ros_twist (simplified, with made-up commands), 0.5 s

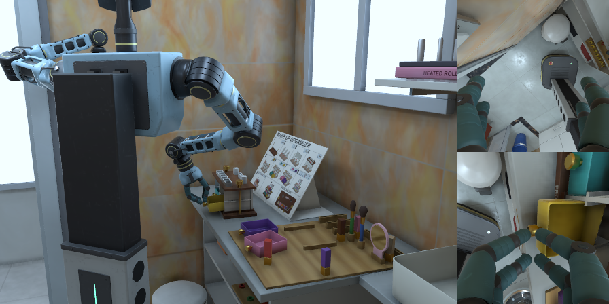R 371 -73 67, 22 -32 -92, 51 -77 39, 4, tips 18 -10 130, 19 11 131, -19 9 130, -19 -9 130. L 353 337 450, 0 0 -100, 0 -100 0, 112, tips 19 66 131, 19 -66 131, -19 -66 131, -19 66 131. Base. Camera -952 -696 568, 91 35 -21, 36 -93 -1

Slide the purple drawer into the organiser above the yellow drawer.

right_twist: {linear: {x: -0.010, y: -0.007, z: -0.046}, angular: {x: 0.02, y: 0.01, z: 0.00}}
right_gripper: {position: 0.007}
right_thumb: {thumb_x: 0.000, thumb_y: -0.001, thumb_z: 0.002}
right_index: {index_x: 0.000, index_y: 0.002, index_z: 0.000}
right_middle: {middle_x: 0.000, middle_y: 0.003, middle_z: 0.002}
right_ring: {ring_x: 0.000, ring_y: -0.003, ring_z: 0.002}
left_twist: {linear: {x: 0.000, y: 0.000, z: 0.000}, angular: {x: 0.00, y: 0.00, z: 0.00}}
left_gripper: {position: 0.112}
left_thumb: {thumb_x: 0.000, thumb_y: 0.000, thumb_z: 0.000}
left_index: {index_x: 0.000, index_y: 0.000, index_z: 0.000}
left_middle: {middle_x: 0.000, middle_y: 0.000, middle_z: 0.000}
left_ring: {ring_x: 0.000, ring_y: 0.000, ring_z: 0.000}
cmd_vel: {linear: {x: 0.000, y: 0.000}, angular: {z: 0.000}}
